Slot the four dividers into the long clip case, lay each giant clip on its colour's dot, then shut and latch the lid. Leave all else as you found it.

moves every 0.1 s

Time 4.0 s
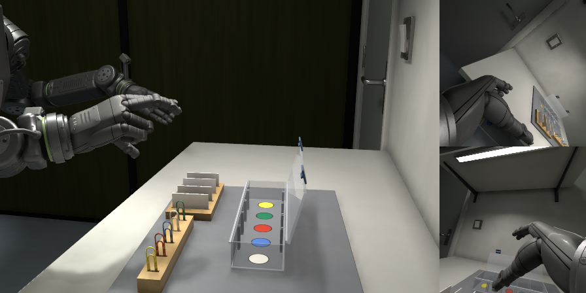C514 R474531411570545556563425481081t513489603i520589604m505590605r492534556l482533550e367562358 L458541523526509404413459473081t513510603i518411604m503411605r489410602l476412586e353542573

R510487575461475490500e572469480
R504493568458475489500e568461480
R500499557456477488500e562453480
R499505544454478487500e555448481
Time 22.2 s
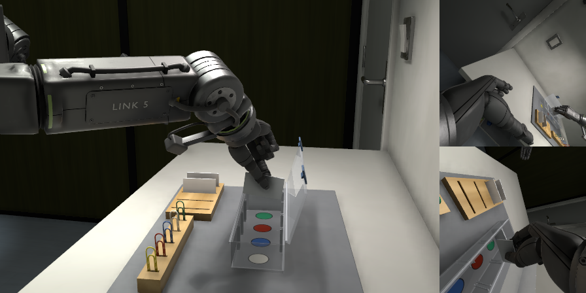C514 R514553412548588500506497600000t513534604i520546605m505545605r492536549l482534544e426512359 L458541523526509404413459473081t513510603i518411604m503411605r489410602l476412586e353542573

R502506499
R502507499500500499500
R500507500499500495500
R497506500499500492500
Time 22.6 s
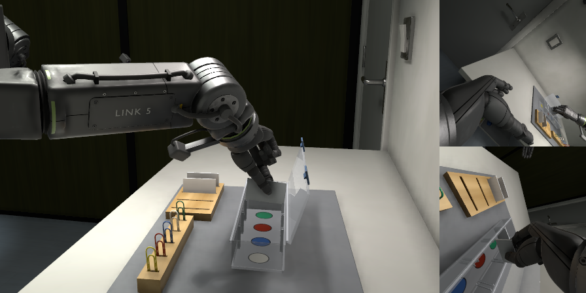C514 R515555411549587500506497600000t513534604i520546605m505545604r492536549l482534544e426513360 L458541523526509404413459473081t513510603i518411604m503411605r489410602l476412586e353542573

R497504500499500492500
Rt499506498m500496498
Rt500507498i499497500
Rm499495498r500500499l500501499
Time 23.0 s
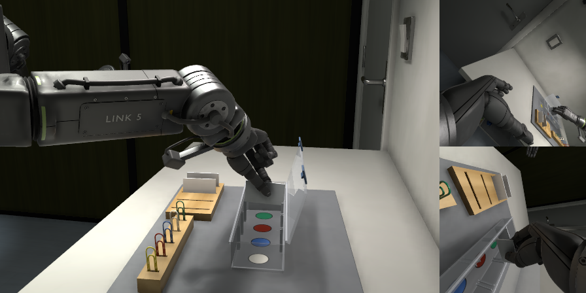C514 R514556411555583499506498600000t513534604i520546605m506545604r492536549l482534544e424514358 L458541523526509404413459473081t513510603i518411604m503411605r489410602l476412586e353542573

hold
Rt500508498
R499504499499500499500t501516493i499493497m500492495e499499499
R499510499499500497500t503527486i497488494m500487492e498501498
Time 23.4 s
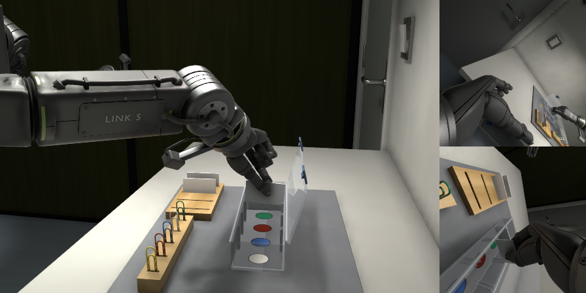C514 R514556412555583499506498600000t512535604i520545606m505545604r492536548l482535543e424514358 L458541523526509404413459473081t513510603i518411604m503411605r489410602l476412586e353542573

R498516499499500496500t504532481i496485493m499484490
R498520499i497485493m499484490
R499525499
R499529499i495486493r500501499
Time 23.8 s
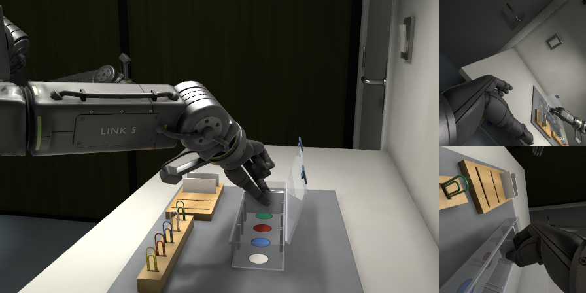C514 R514561411558581498506498600000t511536604i516545605m505544604r492536548l482535543e423516357 L458541523526509404413459473081t513510603i518411604m503411605r489410602l476412586e353542573

R500527500i500484492
R500519500
Rt506532480m499486492
hold
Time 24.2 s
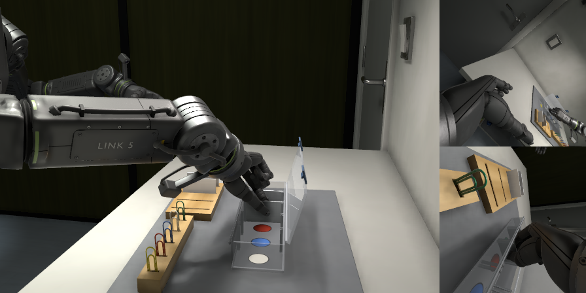C514 R514565411559580498506498600000t510535604i518544605m505544603r492536547l482535543e423518358 L457541523526509404413460473081t513510603i518411604m503411605r489410602l476412586e353542573

hold
R500510500t503517492i499491496m500493496
R500506500t500500501i501500500m500499500
R501503499t500499500i500501500m500501500
R501500499t501499500i500502500m500502500
